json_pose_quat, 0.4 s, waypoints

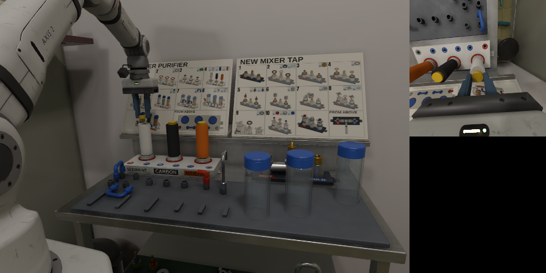R 706 178 190, 0 1 -100, -9 100 1, 26. Camera -92 -338 343, 91 33 -25, 33 -94 -4
{"arm": {"position": [0.706, 0.178, 0.190], "rotation": [0.001, 0.043, -0.999, -0.003], "gripper": 0.026}}

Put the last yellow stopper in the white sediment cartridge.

{"arm": {"position": [0.707, 0.179, 0.182], "rotation": [0.000, 0.044, -0.999, -0.001], "gripper": 0.018}}
